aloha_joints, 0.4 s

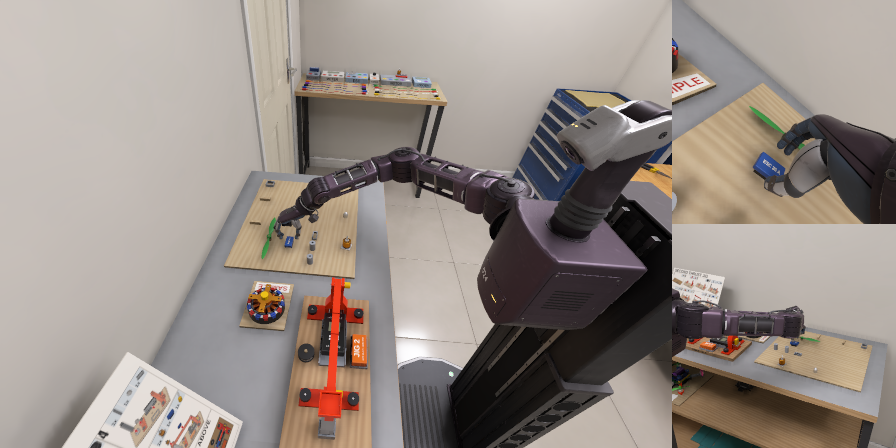R joints 77 53 -91 75 67 -42 35, 618 -299 903, 1 6 -100, 100 -2 0, 37, tips 12 15 105, 20 65 106, 5 64 106, -8 33 55, -18 33 50. Torso joints 684. Base. Camera 444 426 1614, 2 -75 -66, -100 -7 4
[1.335, 0.918, -1.594, 1.306, 1.170, -0.732, 0.607, 0.46, 0.012, 0.015, 0.105, 0.020, 0.065, 0.106, 0.005, 0.064, 0.106, -0.008, 0.033, 0.055, -0.018, 0.033, 0.050, 0.684, 0.000, 0.000, 0.000]

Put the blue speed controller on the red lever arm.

[1.288, 0.897, -1.595, 1.264, 1.155, -0.683, 0.604, 0.46, 0.012, 0.014, 0.105, 0.020, 0.065, 0.106, 0.005, 0.064, 0.106, -0.008, 0.034, 0.055, -0.018, 0.033, 0.050, 0.684, 0.000, 0.000, 0.000]
